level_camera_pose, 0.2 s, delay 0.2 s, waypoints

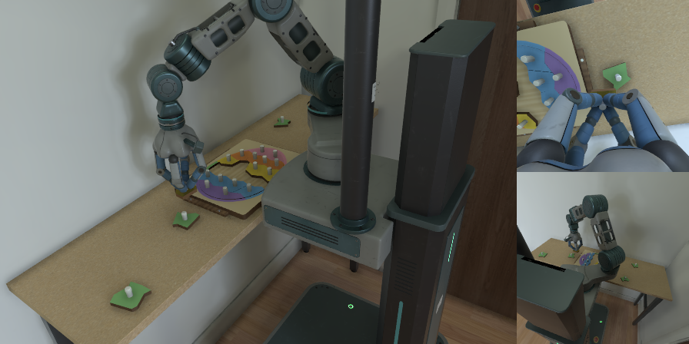R -231 568 899, -1 100 0, -100 -1 3, 9, tips 0 -14 156, 14 0 157, 0 13 157, -14 0 157. Base. Camera 1454, -4 52 85, 100 8 0
R442642475499600500400499503009t500500500i500500500m500500500r500500500 B500500500

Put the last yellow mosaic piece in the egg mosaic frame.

R451642487500600501400500492000t500506497i488500494m500488494r512500494
